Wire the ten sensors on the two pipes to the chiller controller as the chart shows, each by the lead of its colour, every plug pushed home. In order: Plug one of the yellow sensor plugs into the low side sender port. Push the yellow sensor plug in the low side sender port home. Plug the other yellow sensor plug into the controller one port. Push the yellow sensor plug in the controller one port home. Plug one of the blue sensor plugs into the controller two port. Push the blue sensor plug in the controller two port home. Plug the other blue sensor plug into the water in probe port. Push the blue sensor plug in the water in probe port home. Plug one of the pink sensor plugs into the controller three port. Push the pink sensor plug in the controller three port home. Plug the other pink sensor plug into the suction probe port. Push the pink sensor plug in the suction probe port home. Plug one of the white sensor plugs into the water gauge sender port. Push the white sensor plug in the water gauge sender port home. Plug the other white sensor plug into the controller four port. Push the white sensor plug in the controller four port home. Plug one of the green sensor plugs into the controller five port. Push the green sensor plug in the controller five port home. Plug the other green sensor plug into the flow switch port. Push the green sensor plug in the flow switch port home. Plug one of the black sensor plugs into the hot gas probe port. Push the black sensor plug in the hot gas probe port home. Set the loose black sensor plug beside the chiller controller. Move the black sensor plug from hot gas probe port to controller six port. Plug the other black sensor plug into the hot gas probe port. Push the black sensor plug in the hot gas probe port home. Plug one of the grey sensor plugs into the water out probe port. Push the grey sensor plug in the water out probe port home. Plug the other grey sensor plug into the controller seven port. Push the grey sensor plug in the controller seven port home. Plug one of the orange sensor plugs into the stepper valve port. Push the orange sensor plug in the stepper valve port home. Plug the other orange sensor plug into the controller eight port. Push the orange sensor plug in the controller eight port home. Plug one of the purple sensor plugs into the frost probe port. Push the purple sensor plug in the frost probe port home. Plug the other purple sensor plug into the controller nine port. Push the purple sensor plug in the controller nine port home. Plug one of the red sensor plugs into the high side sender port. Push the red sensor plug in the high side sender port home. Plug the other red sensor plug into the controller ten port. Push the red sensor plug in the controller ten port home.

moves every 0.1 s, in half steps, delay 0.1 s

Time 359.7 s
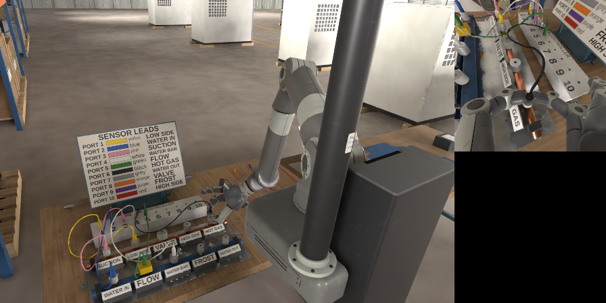C527 R486705508424564496490494599007t500482657i530612667m500512659r470613667e556563502

R500486502i500492505m500475484r500492505
R500482500i500492505r500492505
R500480500i500492504r500492504
R502480500
R498476498i500495502
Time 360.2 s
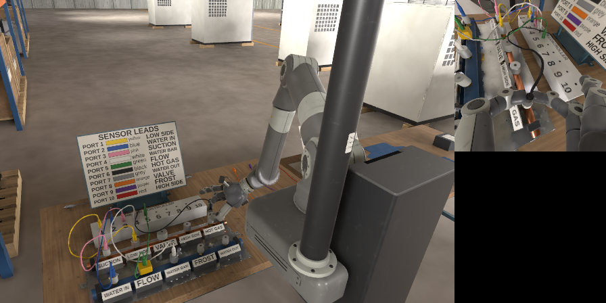C527 R486701508423564496490494599007t500482657i530600674m500512660r470601674e556560501

R496468499i500496502r500496501
R496464499
R498470498
R498480500
R498490500
